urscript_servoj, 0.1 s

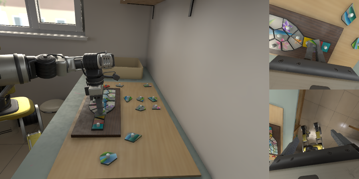R joints 155 29 -111 93 -34 103 -120, 320 -118 331, 0 0 -100, 0 -100 0, 110. L joints 70 90 -54 131 -87 103 102, 305 367 78, 6 10 -99, 88 -48 0, 11. Torso joints 225. Base. Camera 848 118 431, -72 57 -39, 60 80 7
servoj([2.7041, 0.5102, -1.9311, 1.6197, -0.6016, 1.7981, -2.1028]) # right
rq_move(0) # right
servoj([1.2189, 1.5646, -0.9466, 2.2827, -1.5105, 1.7995, 1.7788]) # left
rq_move(229) # left
set_torso([0.225])
set_base([0.000, 0.000, 0.0000])

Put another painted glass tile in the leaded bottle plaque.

servoj([2.7051, 0.5086, -1.9305, 1.6166, -0.6013, 1.8005, -2.1034]) # right
servoj([1.2609, 1.7480, -1.0154, 2.2961, -1.4724, 1.7758, 2.0200]) # left
rq_move(254) # left
set_torso([0.224])
set_base([0.000, 0.000, 0.0001])
